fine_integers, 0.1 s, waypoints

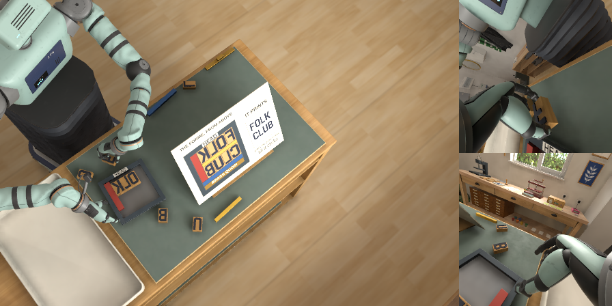R 578 -282 153, 16 42 -89, 94 -34 0, 42, tips 13 2 105, 13 76 105, 5 36 62. L 426 -121 63, 10 -24 -97, 93 38 1, 28, tips 10 -11 104, 21 -66 106, 5 -37 60. Base. Camera 1037 -435 1814, -14 31 -94, 84 54 6
57835,-28239,15319,-23148,-16201,-5532,4195,1276,172,10466,1254,7638,10537,534,3615,6222,42625,-12053,6345,16252,24206,-2053,2814,1008,-1050,10444,2093,-6591,10577,529,-3657,5963,0,0,0

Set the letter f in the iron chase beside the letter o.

57842,-28157,15326,-23157,-16208,-5521,4140,1271,182,10467,1222,7646,10530,534,3616,6233,43737,-11939,7845,14026,25463,-1881,1314,1708,-4450,9444,1693,-3291,9377,529,-3657,5663,-27,-81,5
